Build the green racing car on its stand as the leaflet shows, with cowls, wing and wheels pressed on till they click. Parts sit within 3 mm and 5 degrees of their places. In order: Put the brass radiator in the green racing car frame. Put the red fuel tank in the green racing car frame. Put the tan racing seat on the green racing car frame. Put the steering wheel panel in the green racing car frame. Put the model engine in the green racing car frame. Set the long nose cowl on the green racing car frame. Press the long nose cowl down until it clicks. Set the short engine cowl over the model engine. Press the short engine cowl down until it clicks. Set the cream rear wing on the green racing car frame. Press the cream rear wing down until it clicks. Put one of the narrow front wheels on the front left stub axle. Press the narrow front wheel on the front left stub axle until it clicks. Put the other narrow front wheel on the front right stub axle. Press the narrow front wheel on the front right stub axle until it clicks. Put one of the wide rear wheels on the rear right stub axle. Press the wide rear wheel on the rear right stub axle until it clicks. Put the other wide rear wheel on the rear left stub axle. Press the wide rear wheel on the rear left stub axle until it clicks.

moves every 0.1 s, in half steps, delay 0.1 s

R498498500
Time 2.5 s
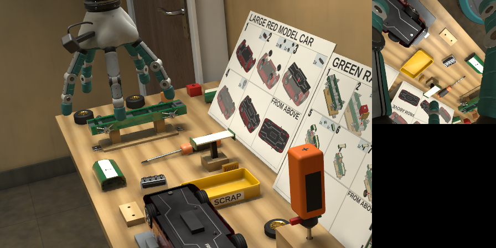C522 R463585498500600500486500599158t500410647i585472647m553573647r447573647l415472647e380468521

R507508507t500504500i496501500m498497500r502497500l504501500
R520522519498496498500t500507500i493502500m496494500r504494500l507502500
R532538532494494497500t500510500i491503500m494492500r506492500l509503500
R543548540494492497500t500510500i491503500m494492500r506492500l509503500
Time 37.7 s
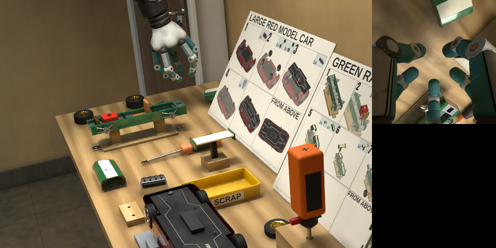C522 R487630662528596505518500402048t500469646i530490646m518526646r481526646l470490647e394511620

R556494541523534487500
R569494552526538485500
R577494561530540485500
R583494563532540485500
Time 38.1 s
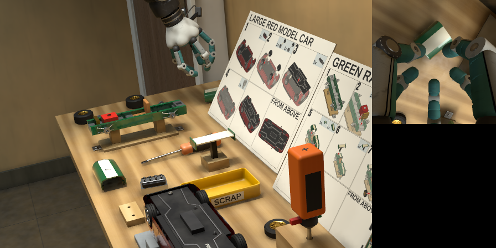C522 R500629673540591512492517402048t500469646i530490646m518526646r481526646l470491647e399516623

R580492558534540486500
R568494550533536488500
R554494541529530488500
R537494527522522490500
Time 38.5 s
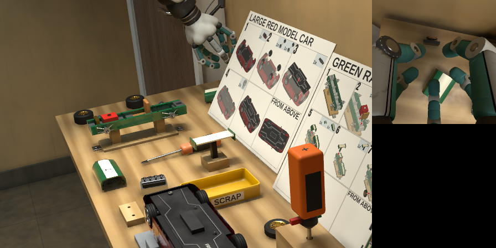C522 R517628685552583520468541414048t500469646i530490646m518526646r481526646l470491647e405526628

R524494516515514492500
R510496508508506496500
hold
R499498497
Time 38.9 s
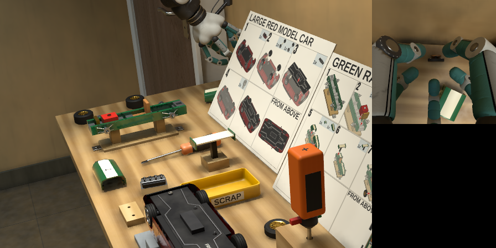C522 R522627689557579523462549422048t500469646i530490646m518526646r481526646l470491647e407530630

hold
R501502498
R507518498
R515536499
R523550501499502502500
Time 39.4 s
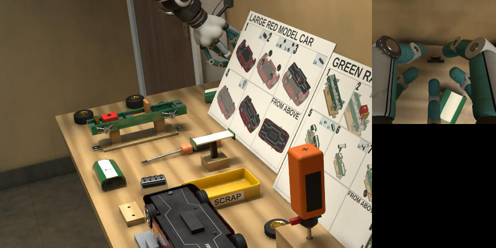C522 R523631689557579523463549422048t500469646i530490646m518526646r481526646l470491647e408532630

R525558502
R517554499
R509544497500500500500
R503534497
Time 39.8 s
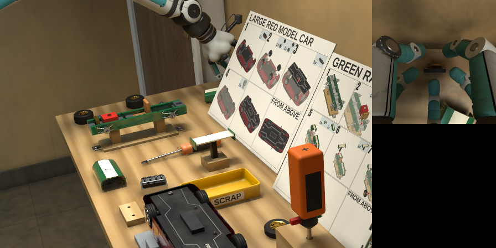C522 R528643690556580522461549422048t500469646i530490646m518526646r481526646l470491647e413543632

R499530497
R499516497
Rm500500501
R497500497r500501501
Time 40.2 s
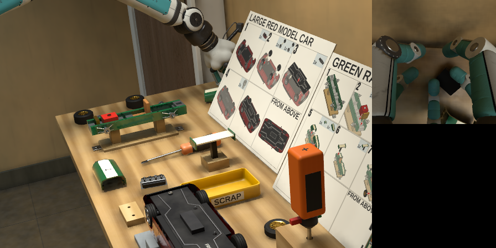C522 R528648690556580522461548421047t500469646i530490646m519525646r481525646l470491647e415548633

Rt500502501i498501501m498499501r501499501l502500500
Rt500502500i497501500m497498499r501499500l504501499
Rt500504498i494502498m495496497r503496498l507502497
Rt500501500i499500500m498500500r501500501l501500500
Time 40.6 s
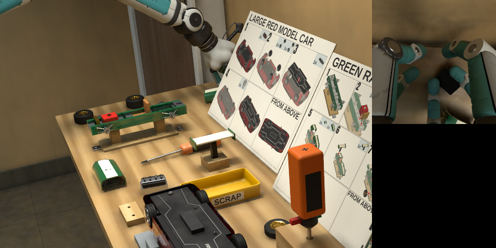C522 R528648690556580522461548421044t500470647i528491646m519523647r482524646l472491646e415547633

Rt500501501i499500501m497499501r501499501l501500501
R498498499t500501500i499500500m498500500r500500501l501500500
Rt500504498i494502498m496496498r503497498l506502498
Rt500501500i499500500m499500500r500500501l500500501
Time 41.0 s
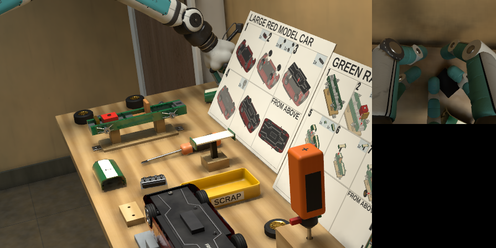C522 R528648690556580522461548422039t500473646i526491646m517521646r484522646l475492646e415548633

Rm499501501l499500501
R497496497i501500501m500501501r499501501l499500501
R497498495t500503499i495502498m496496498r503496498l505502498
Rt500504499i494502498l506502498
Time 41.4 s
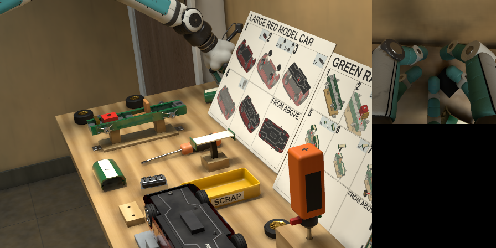C522 R527648690556580522461548422036t500473646i525492646m516520646r484521646l475492646e415547633

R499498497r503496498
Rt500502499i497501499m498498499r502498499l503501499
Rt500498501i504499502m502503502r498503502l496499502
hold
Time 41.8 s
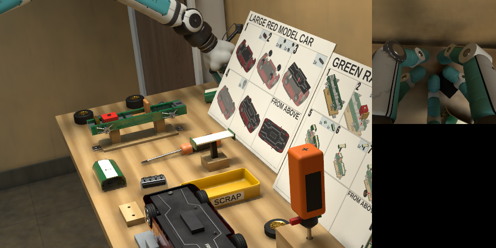C522 R527649690556580522461548422027t500477645i519494644m512516644r488517644l481494644e415547633

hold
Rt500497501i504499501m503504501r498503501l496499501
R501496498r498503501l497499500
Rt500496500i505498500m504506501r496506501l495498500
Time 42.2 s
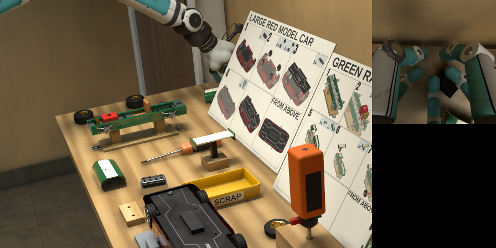C522 R528648690556580522461548422035t500474647i524492647m515520646r485520646l476492647e415547633

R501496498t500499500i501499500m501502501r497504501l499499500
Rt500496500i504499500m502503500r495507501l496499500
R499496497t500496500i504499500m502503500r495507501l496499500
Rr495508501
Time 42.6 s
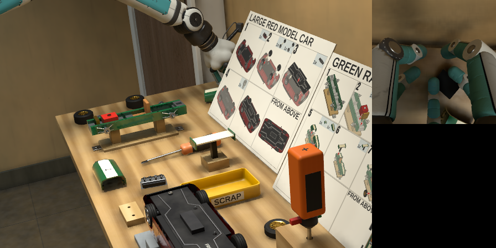C522 R528648690556580522461548422044t500470647i528491647m518524647r482523646l472491647e415547633

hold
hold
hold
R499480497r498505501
